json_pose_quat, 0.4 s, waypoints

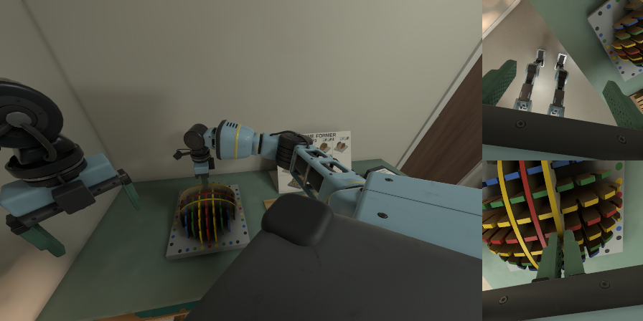R 545 -336 179, 0 0 -100, 78 -63 0, 5. L 431 -31 358, 0 0 -100, 0 -100 0, 110. Base. Head -49 34. Camera 117 -67 623, 54 -62 -56, -75 -66 0
{"right": {"position": [0.545, -0.336, 0.179], "rotation": [0.002, 0.903, 0.430, -0.001], "gripper": 0.005}, "left": {"position": [0.431, -0.031, 0.358], "rotation": [0.000, 1.000, 0.000, 0.001], "gripper": 0.110}, "base": [0.000, 0.000, 0.000], "head": [-0.851, 0.600]}

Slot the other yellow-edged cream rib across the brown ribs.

{"right": {"position": [0.545, -0.336, 0.166], "rotation": [0.002, 0.905, 0.426, 0.000], "gripper": 0.000}, "left": {"rotation": [0.000, 1.000, 0.001, 0.000]}}
